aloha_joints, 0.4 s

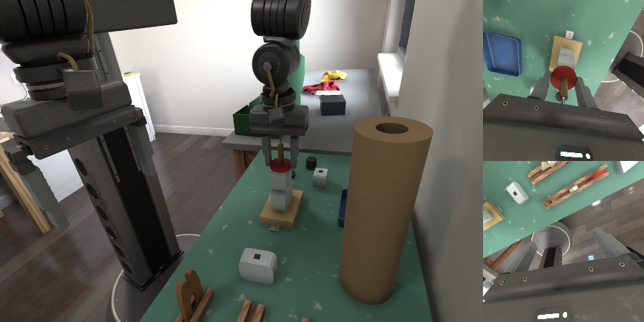R joints 83 41 -96 124 -84 -10 172, 416 -258 252, 0 0 -100, 0 -100 0, 110. L joints 80 7 -116 88 -63 -9 94, 478 75 136, 0 0 -100, -97 -23 0, 46. Torso joints 849. Base. Camera 727 -376 422, -55 69 -48, 81 57 -10
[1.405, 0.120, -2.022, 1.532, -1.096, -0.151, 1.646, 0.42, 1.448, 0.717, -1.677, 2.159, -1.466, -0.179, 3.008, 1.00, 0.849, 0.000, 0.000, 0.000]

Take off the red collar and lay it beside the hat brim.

[1.432, 0.128, -2.004, 1.569, -1.123, -0.140, 1.671, 0.33, 1.448, 0.717, -1.677, 2.160, -1.466, -0.180, 3.009, 1.00, 0.849, 0.000, 0.000, 0.000]
